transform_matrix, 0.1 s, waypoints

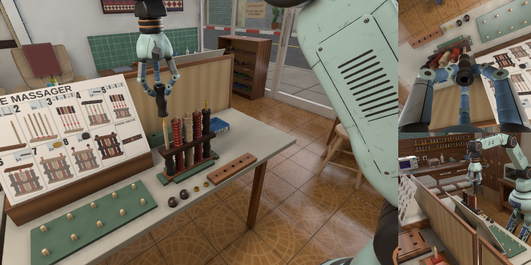R 550 83 1160, 1 -1 -100, 79 61 0, 27, tips 0 -22 146, 19 11 146, -19 11 146. Base. Camera 31 322 1360, 69 -50 -53, -59 -80 -2
matrix: -0.613 0.790 0.005 0.550 0.790 0.613 -0.005 0.083 -0.007 0.001 -1.000 1.160; gripper: 0.027; thumb: 0.000 -0.022 0.146; index: 0.019 0.011 0.146; middle: -0.019 0.011 0.146
base: 0.000 0.000 0.000

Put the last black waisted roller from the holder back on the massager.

matrix: -0.617 0.787 -0.008 0.550 0.787 0.617 -0.004 0.083 0.002 -0.009 -1.000 1.154; gripper: 0.013; thumb: 0.000 -0.010 0.141; index: 0.004 0.002 0.138; middle: -0.004 0.001 0.138
